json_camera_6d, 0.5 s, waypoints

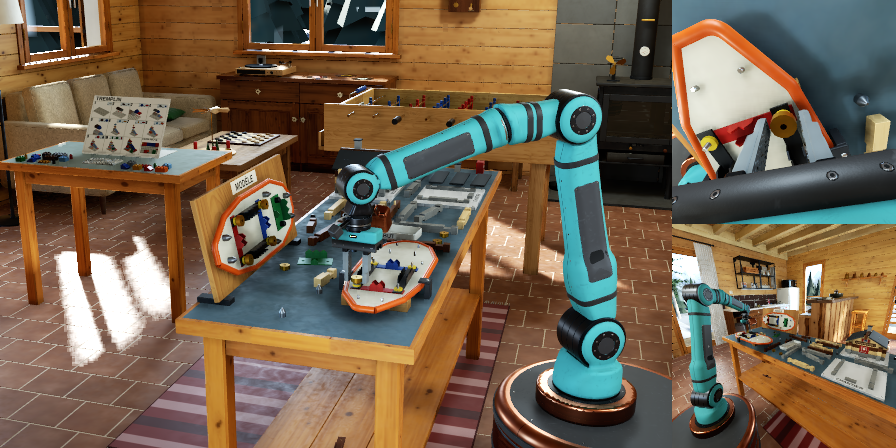R 49 125 1941, 0 96 28, -91 -12 39, 34. Base. Camera 735, 0 -96 -28
{"arm": {"position": [0.049, 0.125, 1.941], "rotation": [-0.412, 0.257, -0.874, -0.911, -0.117, 0.395], "gripper": 0.034}, "base": [0.000, 0.000, 0.000]}

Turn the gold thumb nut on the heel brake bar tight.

{"arm": {"position": [0.049, 0.124, 1.941], "rotation": [0.756, 0.189, -0.627, -0.654, 0.212, -0.726], "gripper": 0.034}, "base": [0.000, 0.000, 0.000]}
